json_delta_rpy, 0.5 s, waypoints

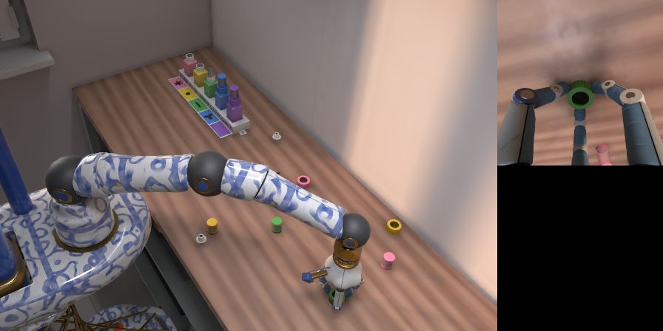R 518 -447 19, 1 2 -100, 70 71 1, 37, tips 0 -26 147, 23 13 147, -23 13 147. Base. Camera -41 -921 1110, 39 62 -69, 85 -53 1

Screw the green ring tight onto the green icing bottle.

{"arm": {"position": {"x": 0.2, "y": -0.1, "z": 0.4}, "rotation": {"roll": 0.0, "pitch": -0.1, "yaw": 0.0}, "grip": 0.12, "thumb": {"thumb_x": 0.0, "thumb_y": 22.8, "thumb_z": -10.6}, "index": {"index_x": -28.7, "index_y": -16.8, "index_z": -17.2}, "middle": {"middle_x": 28.7, "middle_y": -16.4, "middle_z": -17.2}}}
